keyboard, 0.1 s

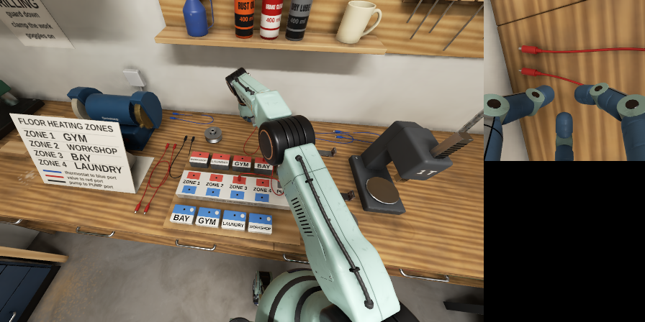R 58 576 652, 28 93 24, -69 37 -62, 24, tips 0 -20 146, 18 10 146, -18 10 146. Base. Camera 675, 0 82 58, 100 0 0

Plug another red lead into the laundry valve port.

> d5 f4 w11 i2 q6 l1 x1
